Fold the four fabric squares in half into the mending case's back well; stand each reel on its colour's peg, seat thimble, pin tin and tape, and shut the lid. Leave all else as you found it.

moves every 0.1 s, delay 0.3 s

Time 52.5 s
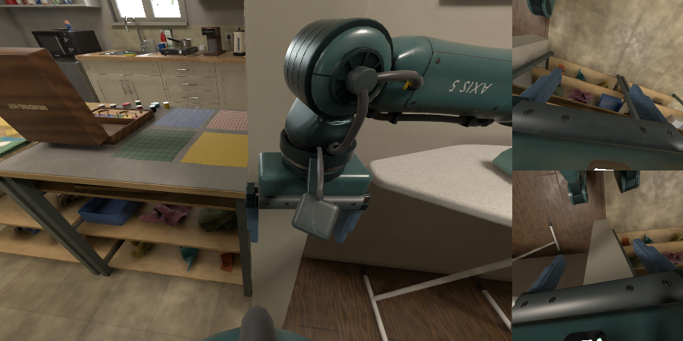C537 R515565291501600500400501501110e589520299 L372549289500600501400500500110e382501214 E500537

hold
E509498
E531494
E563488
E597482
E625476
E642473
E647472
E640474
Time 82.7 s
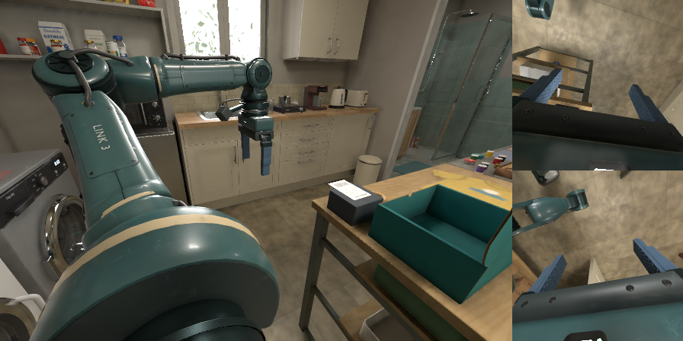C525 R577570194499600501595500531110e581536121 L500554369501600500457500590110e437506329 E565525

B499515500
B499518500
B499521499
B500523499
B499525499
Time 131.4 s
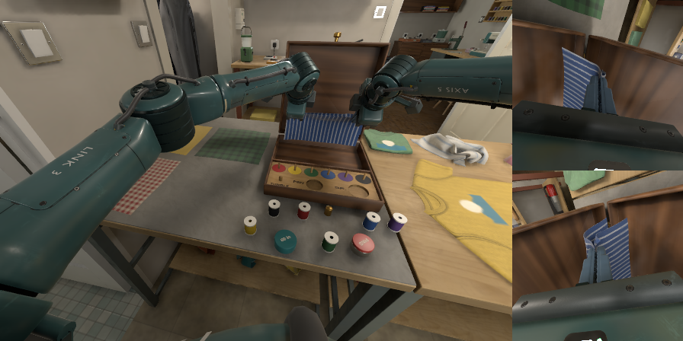C538 R577565392515570570485571431002e594515283 L534564402516570570515429568002e465531319 E512538

R501510502 L500510502
R501511504501500500500 L500509504501500500500
R502510505e502510503 L501509505
R502508506502500500500e502511504 L501509506502499500500
R502507507502500499500e501511504 L502507507
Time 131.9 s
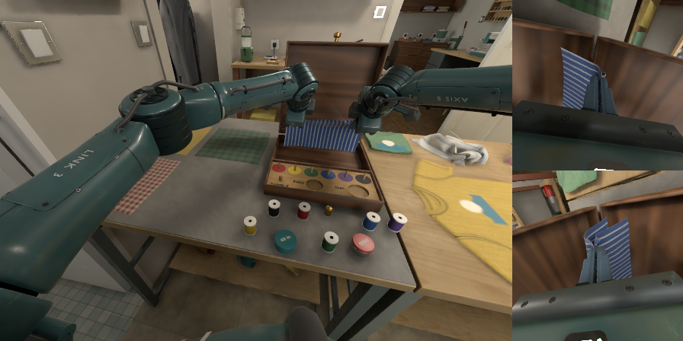C538 R577570391515571569485571431002e595515283 L534569401516571569515429569002e464534320 E512538

R503504510503501499500 L502505510503500500500
R503504512504501499500 L502503512504500499500
R503503513504500499500 L503503514505500499500
R503503513504500499500 L502503514504500499500
R503503511504500499500 L502503510503500500500
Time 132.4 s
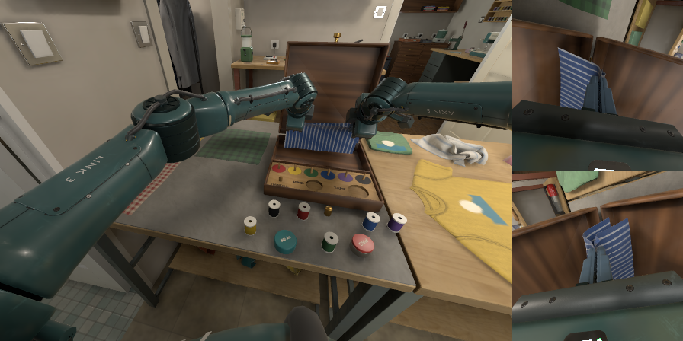C538 R578573394516568571486573433002e595521285 L535573405515568571514427567002e467537320 E512538

R502504507 L501503507503500500500
R502504503 L501504503501500500500
R501505499 L499506499
R499507496498500500500 L498506496498500500500
R499507495496500501500 L498507495497500501500
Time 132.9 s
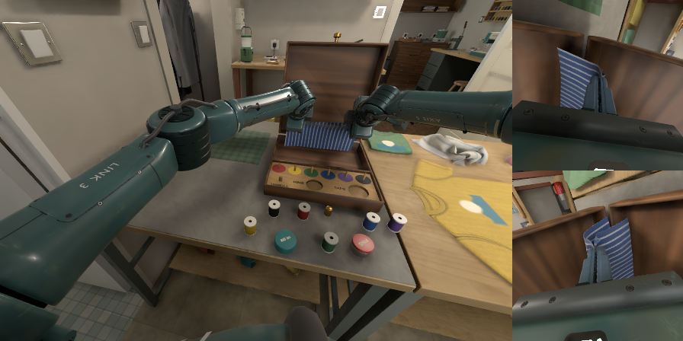C538 R579575400516563576487577438002e593525288 L536575410516563576514423562002e471540318 E512538

R499507494496500501500 L498507494496500501500
R500507493496501501500 L499507494496500501500
R499507493496501501500 L498507494496499501500
R499506494496500501500 L498507494496499501500
R499507494496500500500 L498507494496500501500
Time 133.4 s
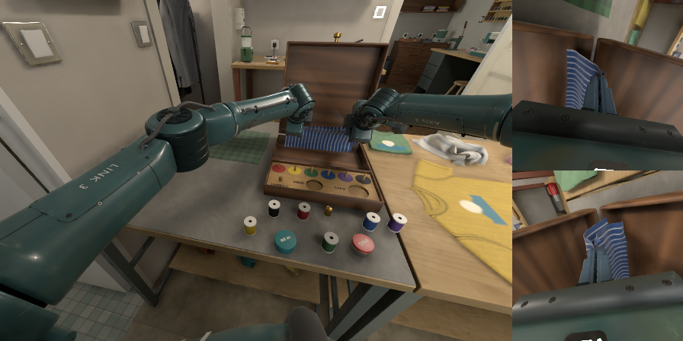C538 R579579398515567573486574434002e593526288 L536578408516567572514426565002e470541319 E512538

R499507494496500500500 L498507494496500501500
R498507493496500501500 L498507494496500501500
R499506493496500501500 L498506493495500501500
R499506493495500501500 L498506493495500501500
R499506493495500501500 L498507493495500501500
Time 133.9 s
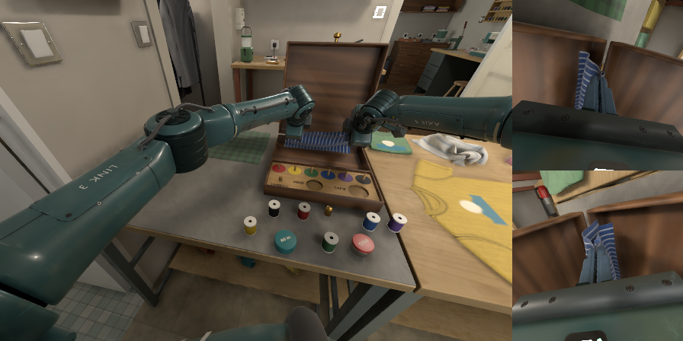C538 R578583394515572567485569429002e594526287 L535582405515572567515431571002e470541319 E512538

R499507493495500501500 L498507493495500501500
R499507493495500501500 L498506493495499501500
R499506493495500501500 L498506493495499501500
R499506492495500501500 L498507492495500502500
R498507492495500501500 L498507492495500502500
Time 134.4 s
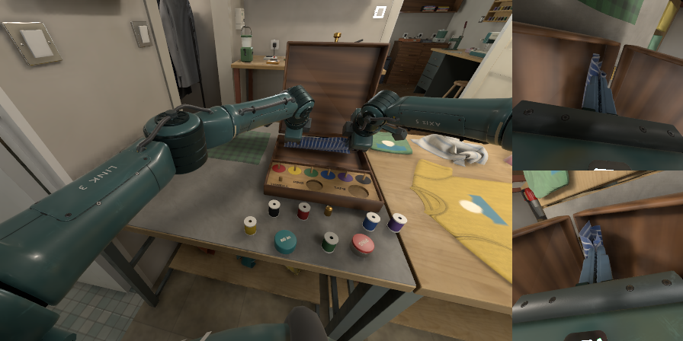C538 R577586391513578561484562423002e594527287 L534585401514578561517438577002e469542319 E512538

R498507491494500501500 L498506492495500501500
R498507491494500501500 L498506492495500501500
R498506491494500501500 L498506491494500502500
R499506492494500501500 L498507491494500502500
R499506492494500501500 L498507491494500501500
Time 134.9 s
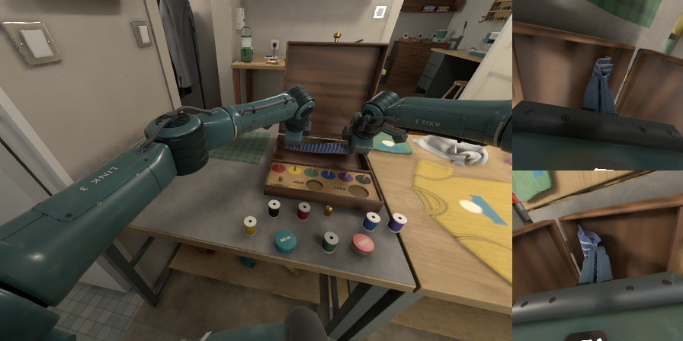C538 R576589386511584553482554418002e595528287 L533589397512584553518446582002e469543319 E512538

R498507491494500501500 L497507491494500501500
R498506490494500501500 L497506490493500502500
R498506489493500501500 L498506490493500502500
R498506490493500502500 L498506490493500502500
R497506490493500502500 L497507490493499501500
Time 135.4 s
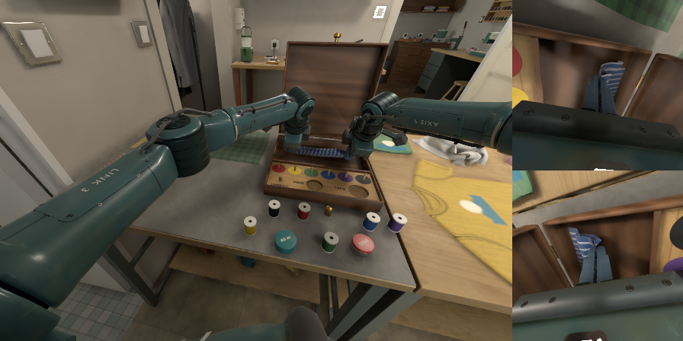C538 R576593382510589545482546413002e595529288 L532592393510589545519454587002e470544319 E512538

R498506490493500501500 L498506490493499501500
R499504494 L498503494496500501500
hold
hold
L500500500
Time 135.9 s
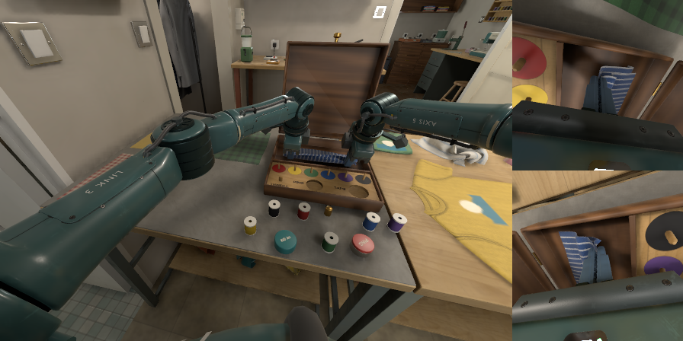C538 R574596377507594533480534408002e594530288 L531595387507594533519466592002e472545318 E512538

hold
R500500498 L500500499
R500500497e502499499 L499500497501500500500e493496502
R500499496501500500500e503494497 L498500495
R499499495 L498499495501500500500
R499499495502501500500 L498500494501500500500
R499500495 L498500494502500500500
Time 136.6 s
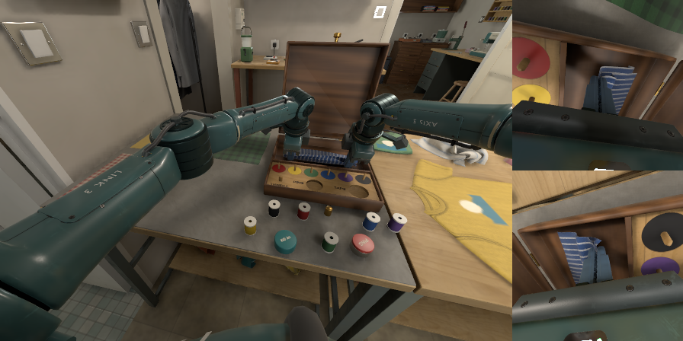C538 R574596376507594532480533408002e595530288 L531595386507594532520467592002e470544319 E512538

R499499495502500499500 L498500494
R499499495 L499500494501500499500
R500500495501500499500 L499500495501500500500
R500500496501500500500 L499500496501500500500
hold
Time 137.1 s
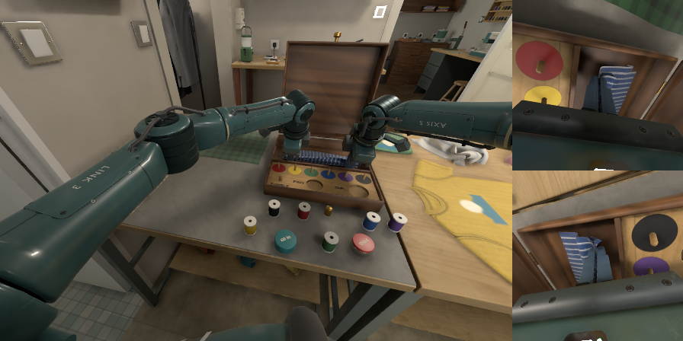C538 R573595373508593535480536409002e597527285 L530595383508593535520464591002e464543320 E512538

hold
hold
hold
R500496501 L500496501501500500500
R500492502501500499500 L500492502502500500500
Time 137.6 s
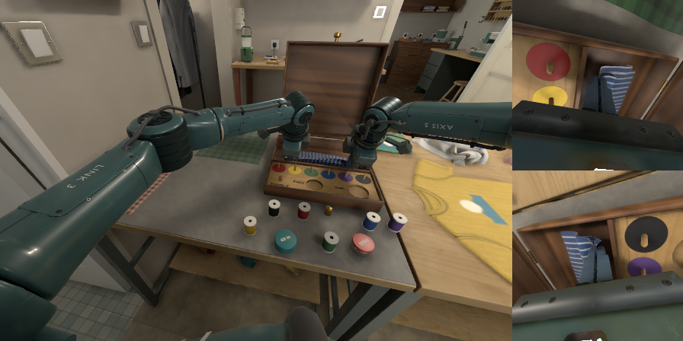C538 R573595372508593537481538409002e599526284 L530595381508593536520463591002e462543321 E512538

R501489503502500499500 L500489503502500500500
R501488503503500499500 L501488503502500500500
R501487504503500500500 L501487504503500499500
R501486505503500499500 L501486505503500499500
R502486506504500499500 L501486506504500499500
R502486507504501499500 L501485507504500499500
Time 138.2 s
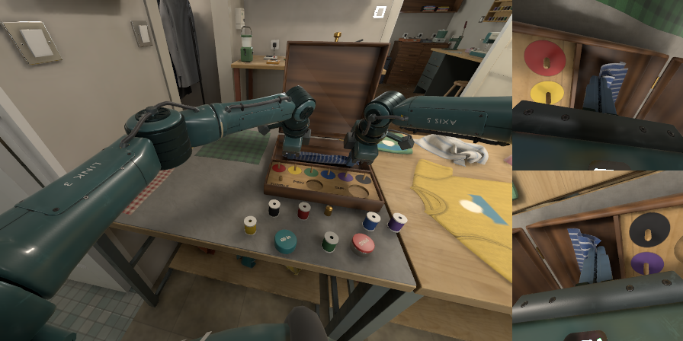C538 R573591373509592539481540410002e599524284 L530591383508592539520460590002e462541321 E512538

R502486507504501499500 L501485507505500499500
R502486508505500499500 L501486508505499499500
R502486508506500499500 L502487509505500499500
R503486509506500499500 L502487510505500499500
R503487510506500498500 L502487510506500499500
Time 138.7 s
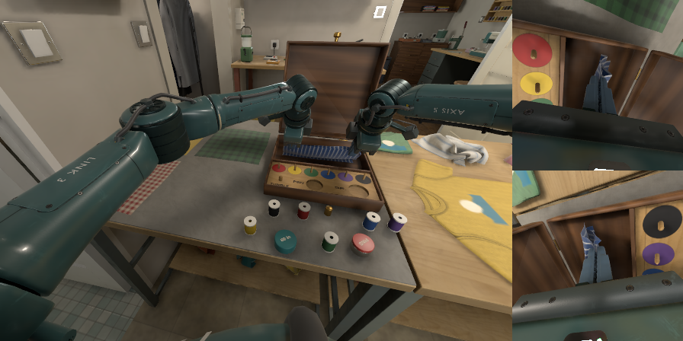C538 R574585376510589544481546413002e598521283 L531584385510589545519454587002e461538321 E512538

R503487511506500498500 L502487511507500499500
R503488512507500498500 L502487512508500499500
R503487514508500498500 L503487513508500498500
R504488514508500498500 L503488514508500498500
R504489515509500498500 L503489515509500498500e503496500
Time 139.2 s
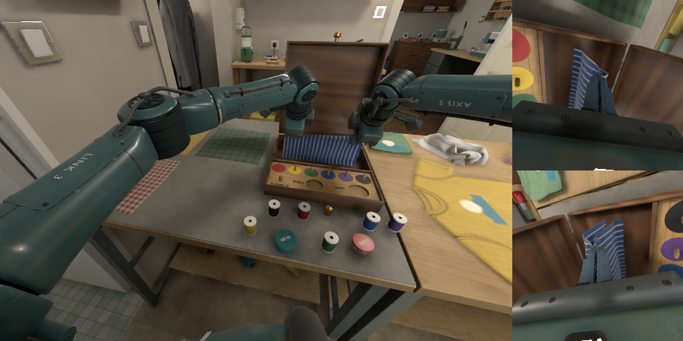C538 R575577381512583554483556419002e598519282 L532576391512583554518444581002e462536321 E512538

R504492515509501498500 L503491515509500499500e504495499
R503494514508501498500 L502493515508500499500
R503497514507500499500 L502497514507500498500
R503499514507500499500 L502499513507500498500
R504501513506500498500 L503501513507500499500
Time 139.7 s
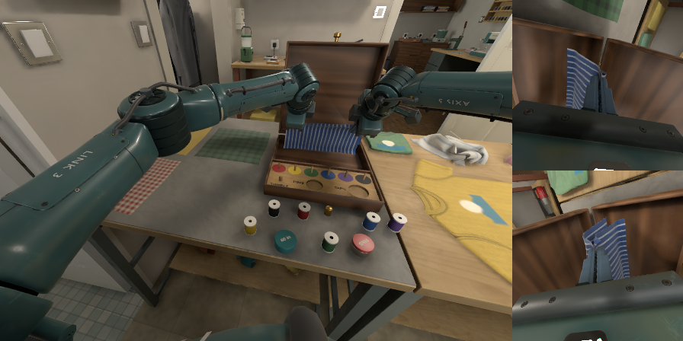C538 R577571388514574565485567427002e597519283 L533571397514575565516433573002e463534320 E512538

R504502512506500498500 L503503513506500499500
R503504511506500499500 L502504512505500499500
R503506511505500499500 L502505511505500499500
R503505510504501499500 L502505510505500499500
R502504508504501499500e500511503 L501505508504500499500
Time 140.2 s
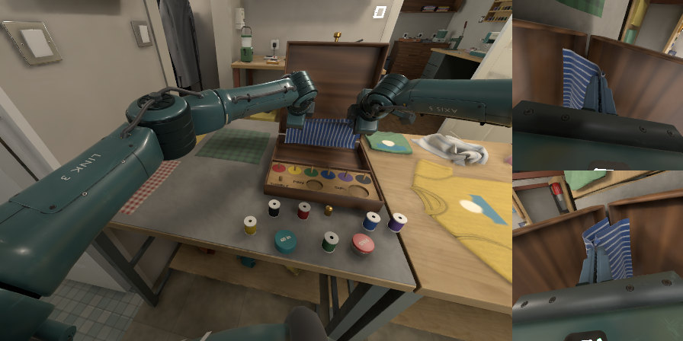C538 R578570396516565575487576437002e595521285 L535570405516565575514424563002e465536320 E512538

R501503505 L500502505
L500501502
hold
hold
hold
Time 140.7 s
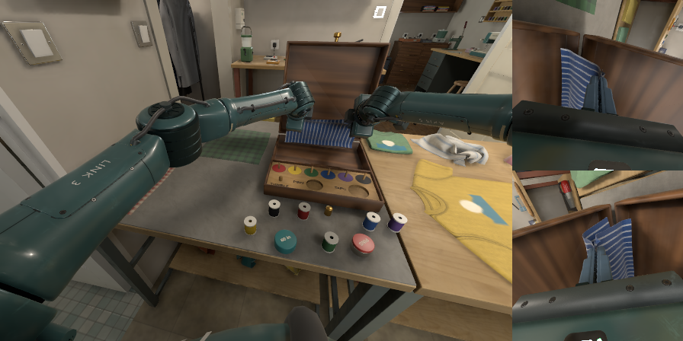C538 R579573400517559579488581442002e595526287 L536572410518559579513419558002e467539319 E512538

hold
hold
hold
hold
hold
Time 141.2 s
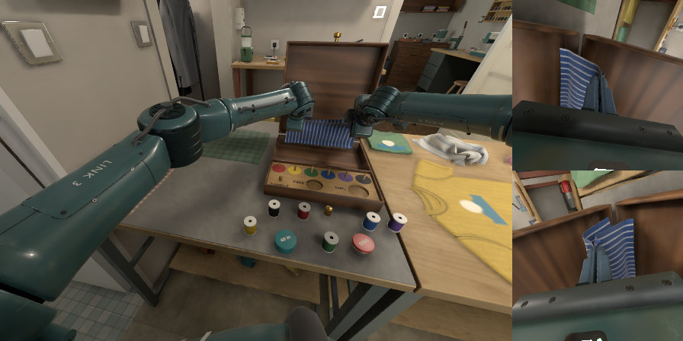C538 R579573400517559579488581442002e594526287 L536572410518559579513419558002e468539319 E512538

hold
R501504499 L500504500
R501507499499500500500 L499507499499499501500
R501509499498500500500 L499509499498499501500
R500507499498500500500 L499508499498500501500
R500506498497500501500 L499507498498500500500
R500505498497500501500 L499505498497500500500
R500504497497501501500 L499503497496500501500
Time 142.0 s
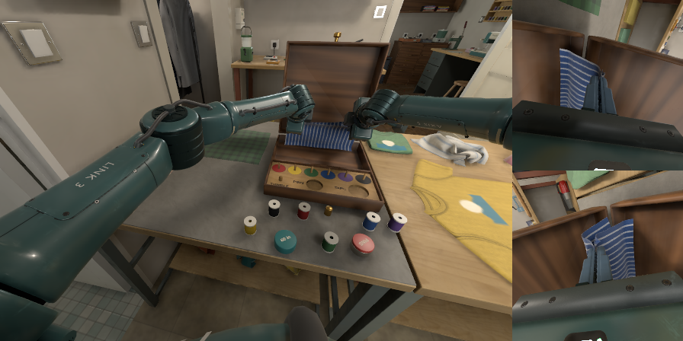C538 R579576400517560578488580441002e595527287 L536575410517561578513420559002e468540319 E512538

R499503495496501500500 L499502495496500502500
R499502493495500501500 L498502493496500501500
R498501491495500501500 L498502492495500501500
R498501490495500501500 L497502491494500501500
R498502489494500501500 L497501489494499502500
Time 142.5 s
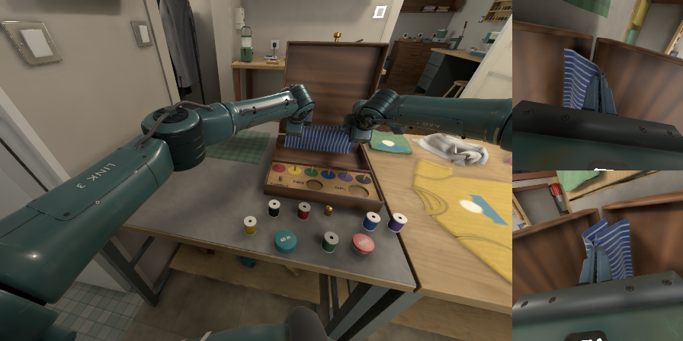C538 R579578398516565574486576436002e594527287 L536577408516566574514424564002e469541319 E512538

R498502490494500501500 L497502489495499501500
R498502490494500501500 L498502490495500501500
R498502490495500501500 L497503491494500501500
R498503490495500501500 L498503491494500501500
R498504490495500501500 L498504490495500502500
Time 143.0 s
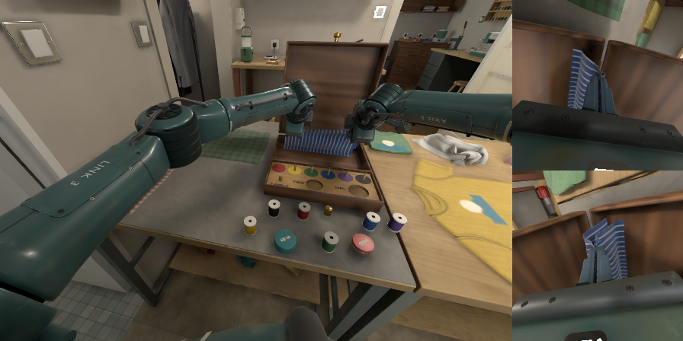C538 R578579393515573567485568429002e596526286 L534578402515573567515431571002e467539320 E512538

R498504491494500501500 L497505490495500502500
R499505491494500501500 L498505491495500501500
R498505491495500501500 L498505491494500501500
R499506491495500501500 L498505491494500501500
R498505491495500501500 L497505491495499501500
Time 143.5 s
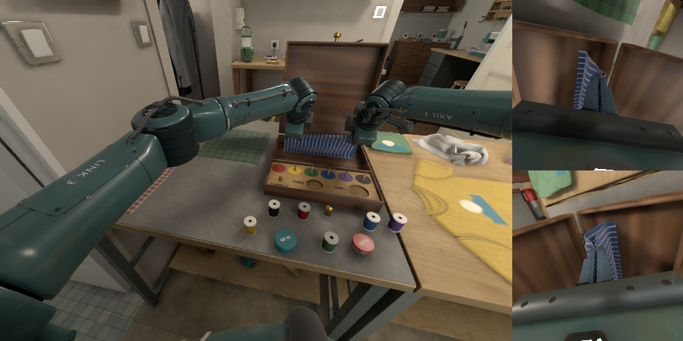C538 R577581388513579559483561422002e597525285 L533580397513579560517439577002e465539320 E512538

R498506491495500501500 L497506492495499501500
R498506492495500501500 L498506492495500502500
R499506492495500501500 L499506492495500502500
R499506492495500501500 L498506492495500501500e500498500
R498506492495500501500 L498506492495500501500
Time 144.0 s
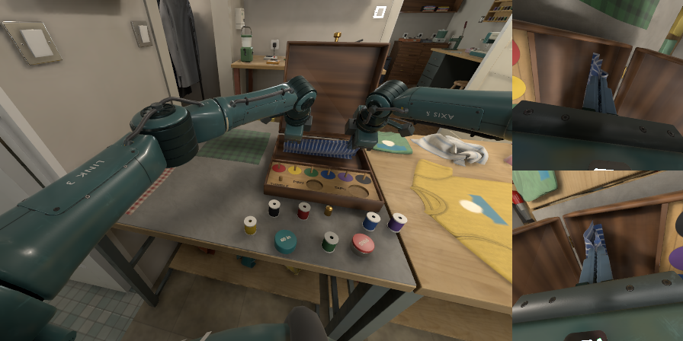C538 R576584383511585552482553417002e598525285 L532583393511585551518447583002e465540320 E512538

R498507493495500501500 L498506493495500501500
R499507493495500501500 L498507493495500501500
R499507493495500501500 L498508493496500501500
R499506494496500501500 L498507494496500501500
R499507494496500501500 L498507494496500501500
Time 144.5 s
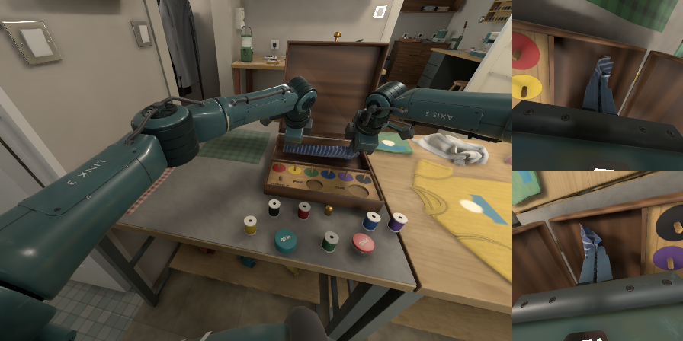C538 R575586379510589545482546413002e598526285 L531586389510589545519454587002e465539320 E512538

R499508494496501501500 L499507494496500501500
R499507495496501500500 L499507495497500501500
R499507495497500500500 L499507495497500501500
R499507495497500501500e499500501 L498507495497500501500
R500507495497500501500e499500501 L499507495497500501500
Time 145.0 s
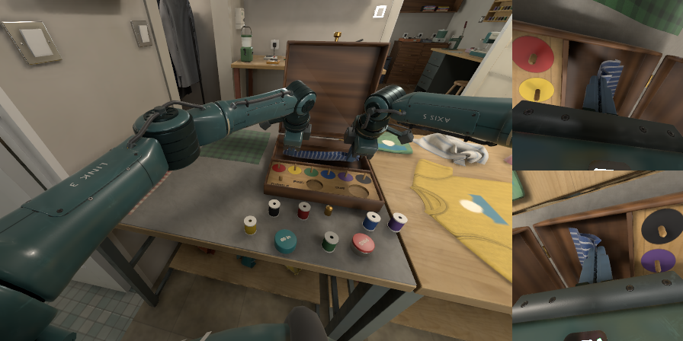C538 R574591376508592537480538410002e598528286 L531590385508592537520462590002e465541320 E512538

R500506496497500500500 L499507496497500501500
R500507496497500500500 L499507496497500501500
R500507497497500500500 L499507497497500500500
R500504498
hold
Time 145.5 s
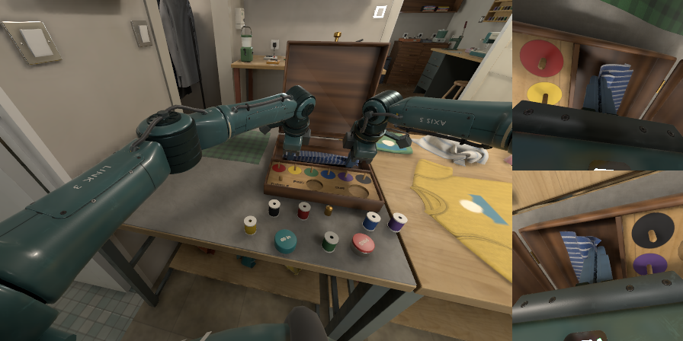C538 R574594373507594532480533408002e597528286 L530594383507594532520467592002e466543320 E512538

R500500499500500500500 L500500500
hold
R500500501500500500518 L500500500500499501518
R501500503 L500500502
R500500504 L501499504500500500500
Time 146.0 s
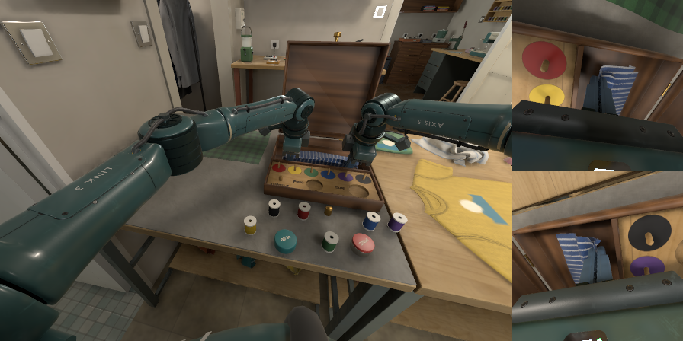C538 R573596372507595530480531407002e597529286 L530595382507595530520469593002e466544320 E512538

R500499503
hold
R500500500
R500500500 L500499500
R500497499 L500496499
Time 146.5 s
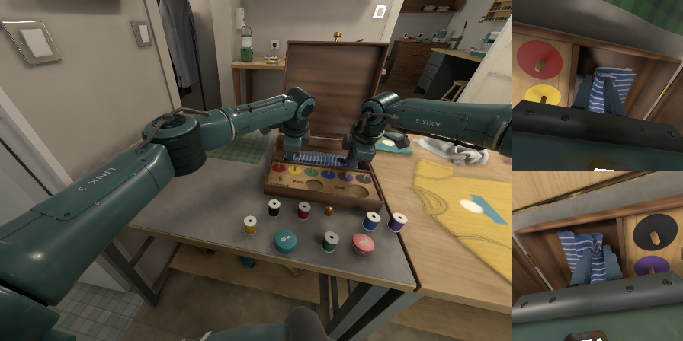C538 R574596374507595530480531407020e596530287 L530595383506595530520469593020e468544319 E512538

R499492497 L500492498
R499488496 L499489497
R499487496 L498487496
R499485497 L499485496
R499484496 L500484496
R500483496 L500483497
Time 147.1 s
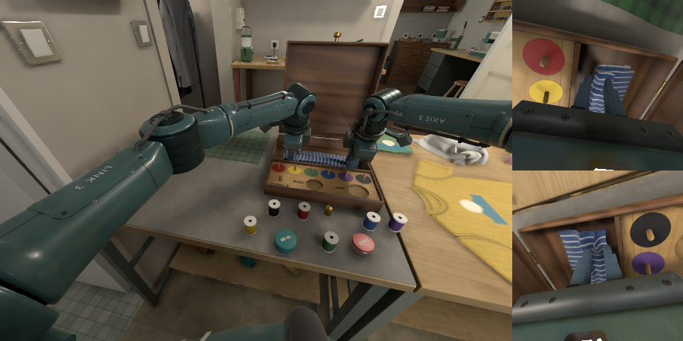C538 R574593373507595530480531407020e597528286 L530593383507595530520469593020e467542320 E512538

R500483497500500501504 L499483497500500500504
R499483497 L499483497
R499483498500500500503 L499484498500500500505
R499484498 L500484498
R499486498500500500503 L500485498500500500503e501488499
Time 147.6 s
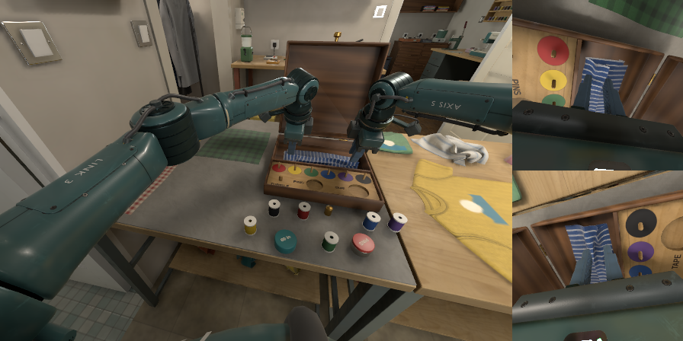C538 R573584371507595530480531407024e598524284 L530583381507595530520469593022e465538320 E512538

R500488499 L500488498
R500490499 L500490499
L500495500
R500498500
hold
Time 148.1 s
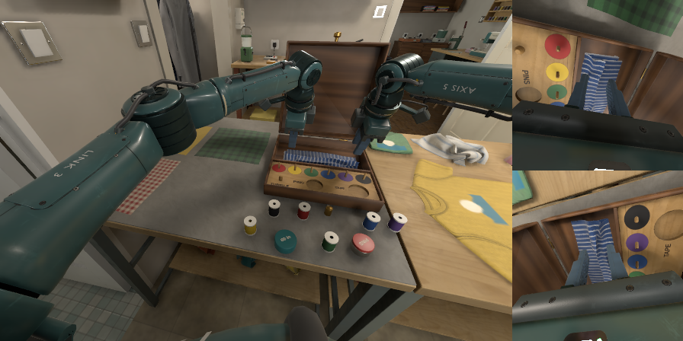C538 R573577370506595530480531407030e598520283 L529576380506595530520469593030e465533320 E512538

hold
R498500499499500500500 L493498498499500500503
R496500497 L485497496497500501507
R495499495499500500500 L480496494496500501500
R496499494499500500500 L479496493496500501505
R495500494498500500500 L477496493496500501500
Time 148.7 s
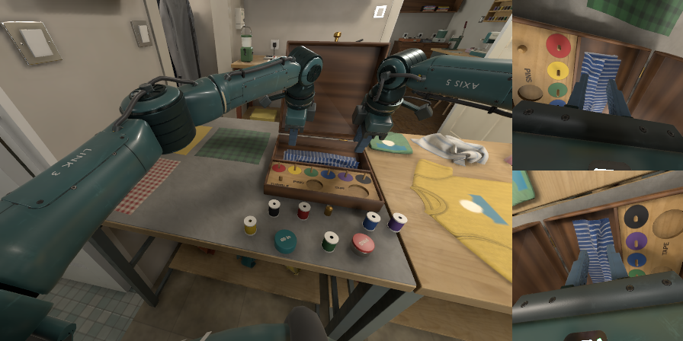C538 R573575370506595530480530407030e598520283 L528574379507595530520469593033e464533320 E512538

R494500494498500500500 L475497493496500501505
R493500494498500501500 L473498492496500500500
R493499493498500501500 L471498492496500501506
R493499493498500501500 L468499492495500501500
R493499492498500500500 L467499492495500501506
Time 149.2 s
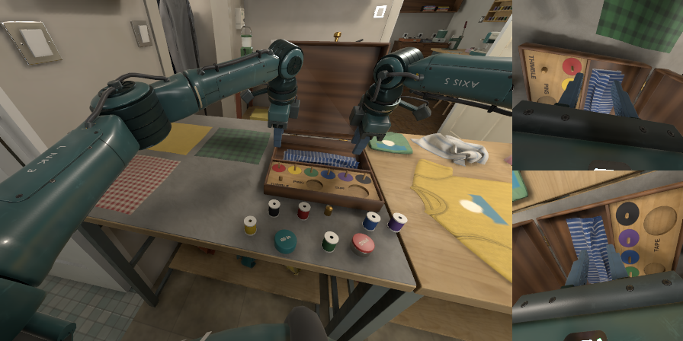C538 R570575367506596527480528406030e598519283 L517572376505597523521476595047e453532321 E512538

R493500492498500500500 L465500492496500501500e468499497
R493500492497500500500 L463500491496500501507
R492499492497500501500 L459501491495500501500
R491499491 L456503491495500501509
R491499491498500501500 L452505490496500501500
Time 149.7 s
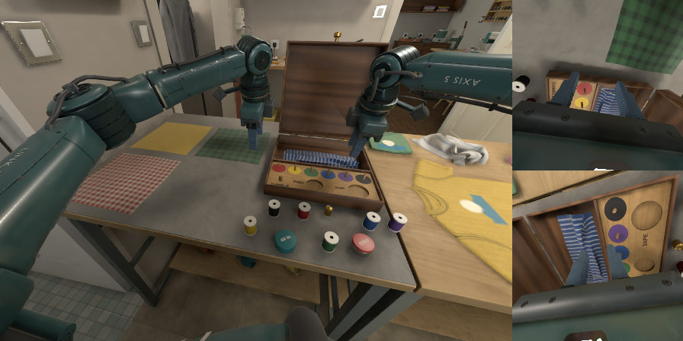C538 R566574363505597524479525405030e598518282 L500571372504599516521483596059e437533321 E512538

R492499491497500500500 L449508490496500501509
R491500491497500500500 L445511490495500501500e460504484
R491500491497499501500 L444512490495500501508
R492499491497499501500 L444513490496500501500
R492499491497500501500 L446515491496500501506
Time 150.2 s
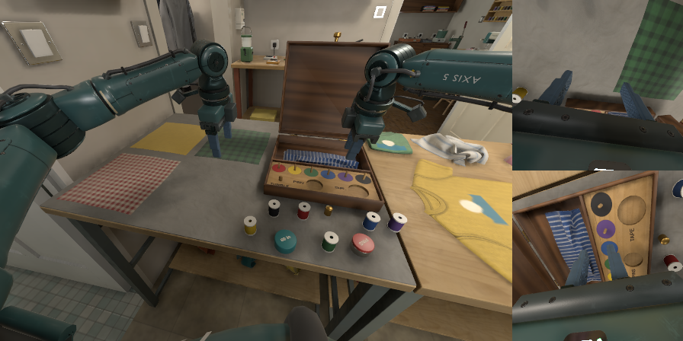C538 R562574358504598520479520404030e597517282 L476573367502600509521491597084e417536317 E512538

R491500491 L449516493497500501500
R491499490498500500503 L453516493497500501500
R491499490497500500500e497494500 L460515494
R491499491497500501500 L466514496
R491499491497500501500 L473514498499499500500
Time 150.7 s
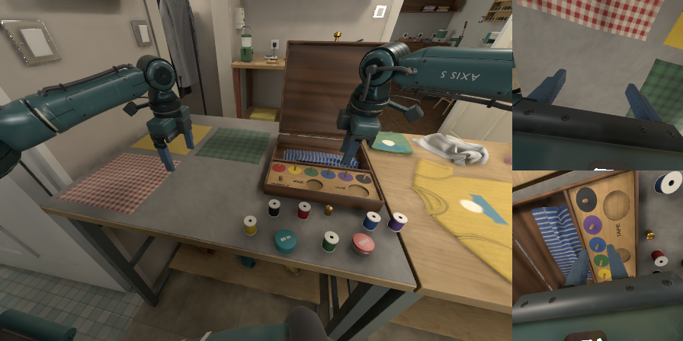C538 R557574353503599515479515403030e597516282 L447580362501600502522498598098e397539306 E512538

R492500491497500501500 L478514498499500500503
R492499491497500500500 L483514499
R492499491498500500500 L485514499
R492499492498500501500 L487513500
R492500492497500501500 L490511500
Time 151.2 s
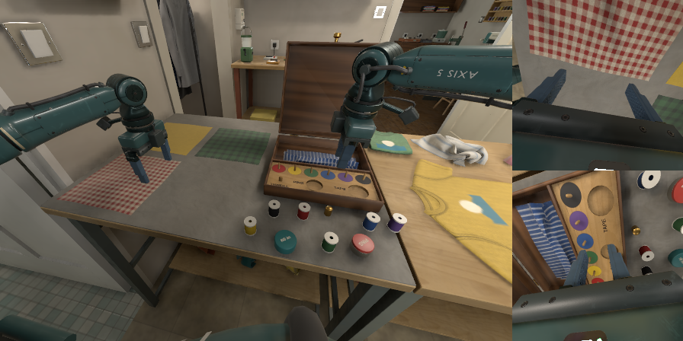C538 R553574348502599510479510403033e596514282 L430588360500600500521500598099e389543298 E512538

R492500492 L495510500
R492500492498500500500 L498509500
R493499493498500501500 L500508500
R493499493498500501500 L500507500
R494499493498500500500 L500506499
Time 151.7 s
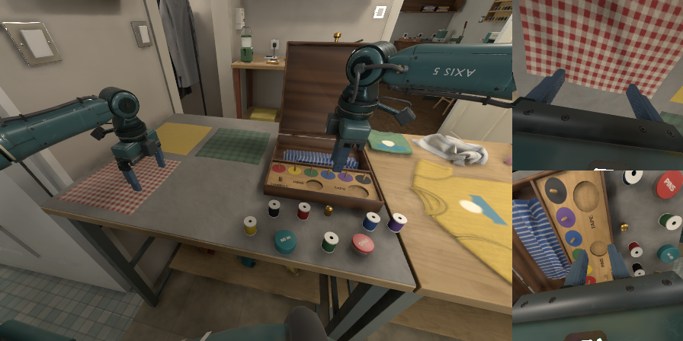C538 R548573344501600506479506402033e595514282 L424595360500600500522500598101e386545295 E512538

R494499494498500500500 L500505500
R495500494498500500500 L500504500
R495500495 L500503500
R496500495499500501500 L500503500
R496499496499500501500
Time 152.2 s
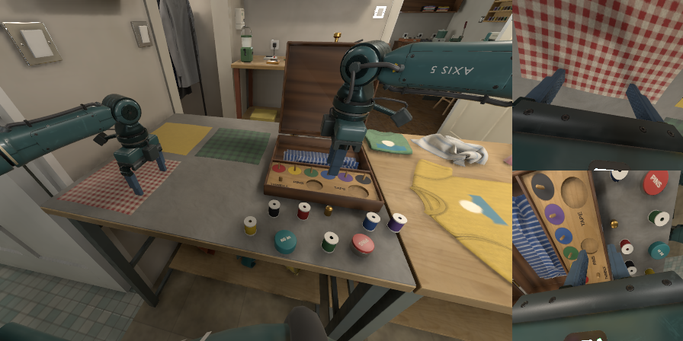C538 R545573340501600502479502402033e594513282 L423599360500600500522500598101e386546295 E512538

R498500498 L500502500
L500502500500500500497
hold
R500500500
hold
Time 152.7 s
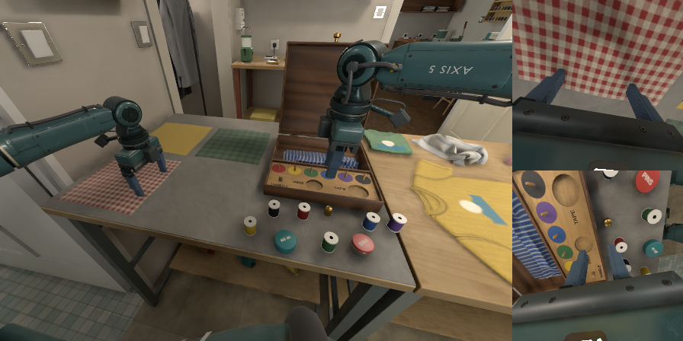C538 R543573338500600500479500402033e594513282 L423600360500600500522500598100e386546295 E512538

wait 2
L505502499
L510502498500500500503
L514502497
L515502497
L517502496499500500497e504498505
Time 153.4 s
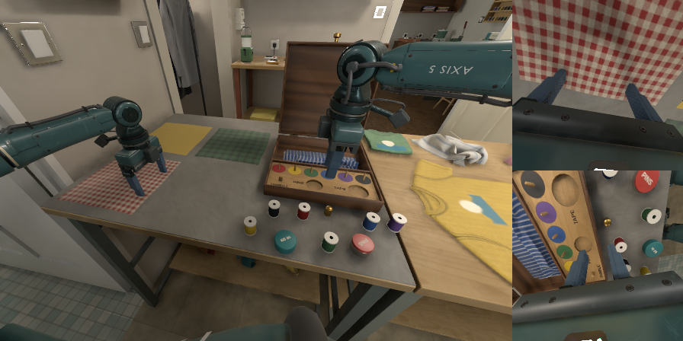C538 R543573338500600500479500402033e594513282 L424599360500600500521499598098e386546295 E512538

L518502496e505496506
L520502496500500500500e505500505
L521502495e507501508
L522502495
L522502495
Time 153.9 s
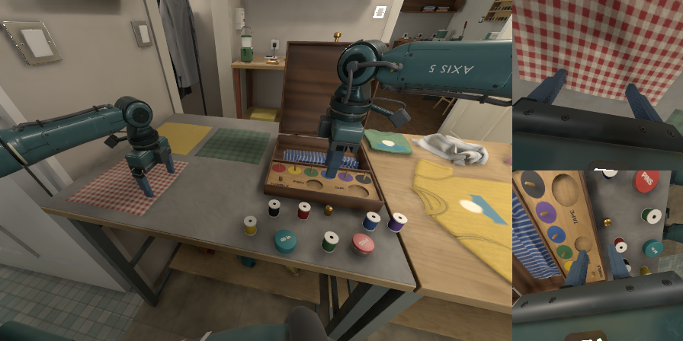C538 R543572338500600500479500402033e594513282 L431599359500600500521500598098e388545297 E512538

L523502495499500500503
L524502495
L525502494
L525502494
L525502494500500500497
